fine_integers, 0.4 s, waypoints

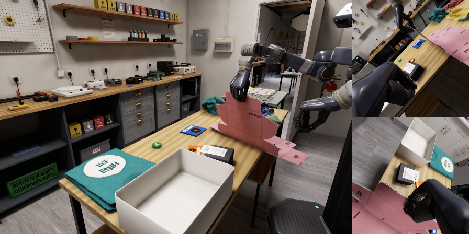R 524 148 1090, -17 -26 -95, 51 80 -31, 0, tips 15 39 124, 20 51 125, 4 51 125, -12 50 122, -27 50 109. L 336 446 1072, 13 -11 -98, -76 62 -17, 0, tips 13 -41 122, 22 -49 125, 4 -50 125, -12 -51 122, -27 -53 110. Base. Camera 597 1156 1336, 25 -91 -33, -97 -26 -1
52419,14807,108978,-8354,-29001,4621,0,1542,3852,12380,1992,5143,12526,415,5139,12522,-1228,4974,12151,-2667,4964,10893,33616,44552,107235,-13131,27635,-2425,0,1315,-4149,12238,2228,-4911,12526,373,-4995,12492,-1228,-5098,12173,-2711,-5315,10956,0,0,0

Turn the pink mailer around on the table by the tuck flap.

52202,14126,109003,-9151,-28667,4599,43,1664,5739,11583,1959,3884,11969,441,4883,12391,-1182,4674,11983,-2668,4947,10887,33659,44566,107217,-13134,27637,-2428,45,1298,-4192,12244,2258,-5090,12555,381,-4935,12458,-1227,-5105,12172,-2704,-5322,10955,1168,-2369,555
